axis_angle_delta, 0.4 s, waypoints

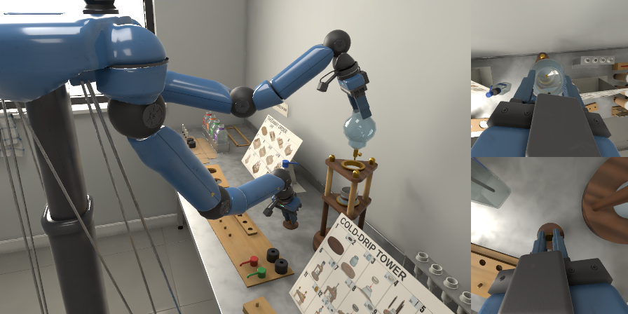R 616 93 72, 36 22 -90, 51 -86 0, 17. L 754 -45 520, 44 -12 -89, -25 -97 1, 55. Base. Camera 53 -943 824, 29 87 -40, 95 -31 1

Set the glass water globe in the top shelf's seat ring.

right position: 0.0 0.0 0.0; gripper: 0.0
left position: -0.2 0.3 -3.9; rotation: -0.70 -0.61 0.37 0.1; gripper: 4.5
base: 0.0 0.0 0.0
